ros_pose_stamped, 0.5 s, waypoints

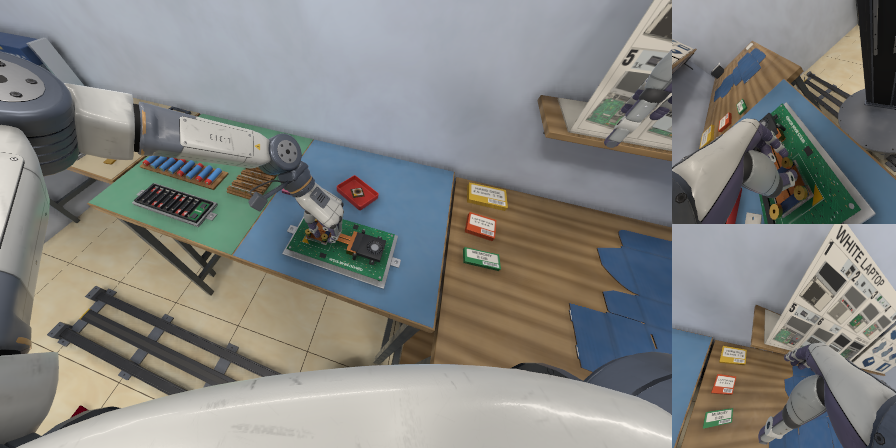R 411 -449 367, 0 0 -100, 62 -79 0, 96, tips 15 -12 123, 21 106 124, 4 106 125, -13 107 122, -28 104 102. L 456 -6 58, 0 2 -100, 52 85 1, 10, tips 15 -29 124, 15 -65 125, 6 -44 74, -10 -40 66, -21 -39 59. Base. Head -5 54. Camera 124 -6 564, 59 -5 -81, -9 -100 0
right_pose: {position: {x: 0.4109, y: -0.4489, z: 0.3670}, orientation: {x: -0.945, y: -0.327, z: -0.001, w: 0.001}}
right_gripper: {position: 0.0960}
right_thumb: {thumb_x: 0.0150, thumb_y: -0.0120, thumb_z: 0.1231}
right_index: {index_x: 0.0211, index_y: 0.1056, index_z: 0.1242}
right_middle: {middle_x: 0.0040, middle_y: 0.1063, middle_z: 0.1253}
right_ring: {ring_x: -0.0125, ring_y: 0.1067, ring_z: 0.1216}
right_little: {little_x: -0.0281, little_y: 0.1044, little_z: 0.1022}
left_pose: {position: {x: 0.4563, y: -0.0056, z: 0.0584}, orientation: {x: -0.271, y: -0.963, z: -0.007, w: 0.003}}
left_gripper: {position: 0.0105}
left_thumb: {thumb_x: 0.0152, thumb_y: -0.0290, thumb_z: 0.1244}
left_index: {index_x: 0.0150, index_y: -0.0654, index_z: 0.1253}
left_middle: {middle_x: 0.0063, middle_y: -0.0436, middle_z: 0.0741}
left_ring: {ring_x: -0.0096, ring_y: -0.0403, ring_z: 0.0656}
left_little: {little_x: -0.0215, little_y: -0.0390, little_z: 0.0592}
base: {forward: 0.0000, left: 0.0000, turn_left: 0.000}
head: {pan: -0.089, tilt: 0.941}

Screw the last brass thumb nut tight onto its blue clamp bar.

right_pose: {position: {x: 0.4100, y: -0.4497, z: 0.3668}, orientation: {x: -0.945, y: -0.327, z: -0.001, w: 0.001}}
left_pose: {position: {x: 0.4548, y: -0.0062, z: 0.0596}, orientation: {x: 0.099, y: -0.995, z: -0.002, w: -0.002}}
left_gripper: {position: 0.0103}
left_thumb: {thumb_x: 0.0153, thumb_y: -0.0288, thumb_z: 0.1245}
left_index: {index_x: 0.0148, index_y: -0.0653, index_z: 0.1252}
left_middle: {middle_x: 0.0064, middle_y: -0.0436, middle_z: 0.0734}
left_ring: {ring_x: -0.0096, ring_y: -0.0403, ring_z: 0.0651}
left_little: {little_x: -0.0208, little_y: -0.0389, little_z: 0.0586}
base: {forward: 0.0000, left: 0.0000, turn_left: -0.001}
